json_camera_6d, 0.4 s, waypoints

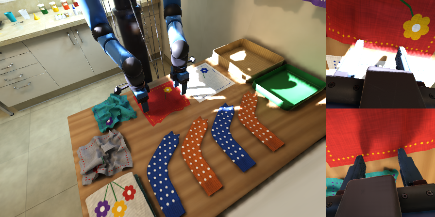R -100 -17 760, 8 63 77, 48 66 -59, 60. L 88 -107 813, 8 63 77, -46 -66 59, 60. Base. Camera 601, -8 -63 -77
{"right": {"position": [-0.100, -0.017, 0.760], "rotation": [0.876, -0.415, 0.247, 0.476, 0.656, -0.586], "gripper": 0.060}, "left": {"position": [0.088, -0.107, 0.813], "rotation": [-0.882, 0.406, -0.239, -0.464, -0.662, 0.588], "gripper": 0.060}, "base": [0.000, 0.000, 0.000]}

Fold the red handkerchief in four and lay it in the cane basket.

{"right": {"position": [-0.098, -0.004, 0.776], "rotation": [0.873, -0.419, 0.251, 0.482, 0.654, -0.584], "gripper": 0.060}, "left": {"position": [0.089, -0.095, 0.830], "rotation": [-0.882, 0.406, -0.239, -0.464, -0.661, 0.589], "gripper": 0.060}, "base": [0.000, 0.000, 0.000]}
